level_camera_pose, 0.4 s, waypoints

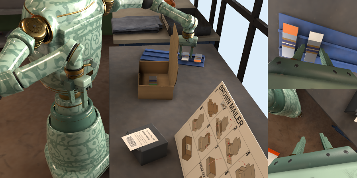R -210 633 865, 0 100 -1, 86 0 -51, 50. L 314 769 1528, 0 100 -1, -98 0 21, 51. Base. Camera 794, 0 55 83, 100 0 0
R448658466500600499586500449050 L579692632500600499402500521051 B500500500

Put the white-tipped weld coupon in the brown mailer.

L579692632500600499402500520029
